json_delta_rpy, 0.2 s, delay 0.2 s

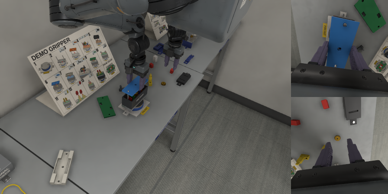R 193 -256 121, -1 0 -100, -100 0 1, 40. L 244 -1 143, 0 0 -100, 100 1 0, 56. Base. Camera -190 706 858, 34 -64 -69, -84 -54 8

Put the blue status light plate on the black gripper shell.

{"left": {"position": {"x": 0.4, "y": -0.2, "z": -10.6}, "grip": 0.49}}
